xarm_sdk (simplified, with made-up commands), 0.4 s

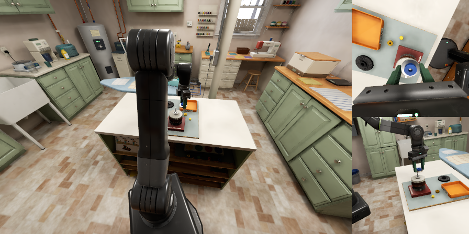R 489 -296 209, 0 1 -100, -100 9 0, 48. Camera -90 -30 669, 70 -26 -67, -35 -94 0
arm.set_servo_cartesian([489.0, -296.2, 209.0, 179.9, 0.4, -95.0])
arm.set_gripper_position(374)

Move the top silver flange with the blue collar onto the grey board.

arm.set_servo_cartesian([461.8, -351.9, 140.0, 179.9, 0.1, -95.0])
arm.set_gripper_position(299)
